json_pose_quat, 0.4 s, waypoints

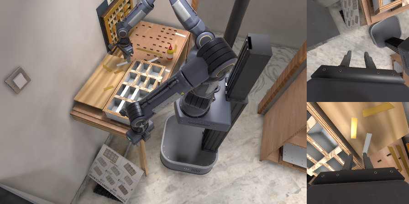R 513 -154 947, 0 0 -100, 75 -66 0, 31. L 280 425 1051, 0 -1 -100, -58 -81 1, 40. Base. Camera 151 770 1879, 12 -55 -83, -98 -19 -2
{"right": {"position": [0.513, -0.154, 0.947], "rotation": [0.001, 0.911, 0.412, -0.001], "gripper": 0.031}, "left": {"position": [0.280, 0.425, 1.051], "rotation": [0.004, 0.952, -0.307, 0.000], "gripper": 0.040}, "base": [0.000, 0.000, 0.000]}

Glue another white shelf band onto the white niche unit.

{"right": {"position": [0.438, -0.288, 0.947], "rotation": [-0.001, 0.962, 0.272, 0.000]}, "left": {"position": [0.279, 0.425, 1.052], "rotation": [0.004, 0.952, -0.307, -0.001]}}
